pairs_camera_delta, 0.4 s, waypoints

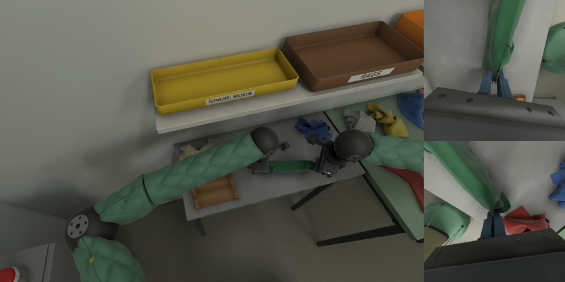R 386 99 744, -3 42 90, 43 -81 40, 2. L 166 96 753, 10 45 89, 0 89 -45, 13. Base. Camera 748, -3 -52 -85

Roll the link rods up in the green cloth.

R: position x=-7 y=-10 z=-2 rotation rx=+3.2 ry=-2.7 rz=-3.9 grip=-1 | L: position x=-5 y=+7 z=-12 rotation rx=+2.8 ry=-2.8 rz=-4.0 grip=-6 | base forward=+0 left=+0 turn_left=+0.0
